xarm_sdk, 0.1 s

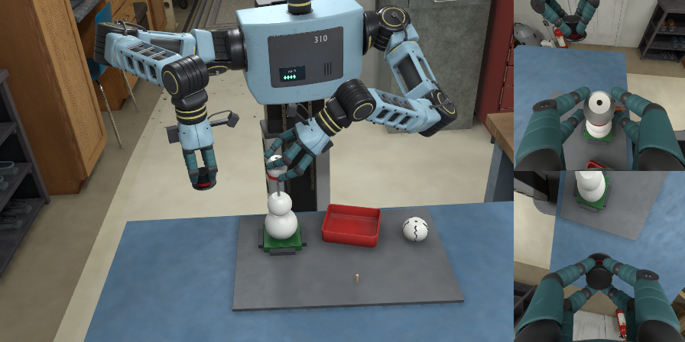R 471 -309 257, 0 0 -100, 99 13 0, 9, tips 19 -13 130, 19 12 129, -19 7 129, -19 -7 129. L 428 -145 226, -6 -78 -62, -100 7 0, 27, tips 19 23 130, 19 -20 130, -19 -28 131, -19 27 131. Camera 1404 -281 863, -83 8 -55, 15 99 -8
right.set_servo_cartesian([471.0, -309.1, 257.4, 179.8, 0.1, 97.7])
right.set_gripper_position(68)
right.move_thumb(18.6, -12.8, 129.6)
right.move_index(18.6, 12.3, 129.4)
right.move_middle(-18.6, 6.8, 129.3)
right.move_ring(-18.6, -6.8, 129.3)
left.set_servo_cartesian([428.2, -144.9, 225.6, 179.9, -51.8, -94.2])
left.set_gripper_position(205)
left.move_thumb(18.7, 23.0, 130.2)
left.move_index(18.6, -20.1, 129.9)
left.move_middle(-18.6, -27.7, 131.1)
left.move_ring(-18.6, 27.3, 131.3)

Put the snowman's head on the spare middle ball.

right.set_servo_cartesian([471.1, -308.9, 257.5, 179.8, 0.1, 97.7])
right.set_gripper_position(0)
right.move_thumb(17.4, 2.6, 122.6)
right.move_index(24.6, -12.7, 114.4)
right.move_middle(-12.6, -7.5, 121.5)
right.move_ring(-12.6, 7.2, 122.3)
left.set_servo_cartesian([427.8, -144.9, 216.0, 179.9, -51.8, -94.2])
left.set_gripper_position(199)
left.move_thumb(18.7, 22.9, 130.2)
left.move_index(18.6, -19.7, 130.0)
left.move_middle(-18.6, -20.6, 129.6)
left.move_ring(-18.6, 19.8, 129.7)
